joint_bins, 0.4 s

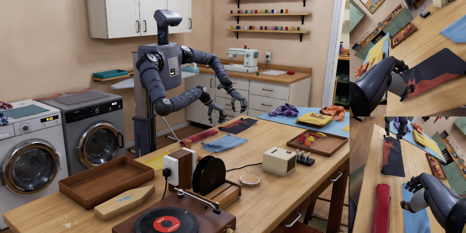R joints 47 37 -75 122 33 -68 39, 416 -27 102, -1 -1 -100, 73 68 -1, 36, tips 15 21 124, 21 72 125, 4 73 126, -13 73 121, -28 75 109. L joints 53 72 -84 123 26 -44 63, 466 260 97, 8 -5 -100, -97 22 -9, 36, tips 15 -21 124, 21 -73 125, 4 -72 125, -13 -73 122, -28 -75 109. Torso joints 817. Base. Camera 1099 -1813 734, -45 84 -30, 88 47 -2

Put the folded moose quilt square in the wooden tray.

115 89 127 122 83 79 183 97 128 128 128 128 128 128 128 128 128 128 128 128 128 128 128 130 142 126 122 144 141 110 97 128 128 128 128 128 128 128 128 128 128 128 128 128 128 128 128 128 128 128
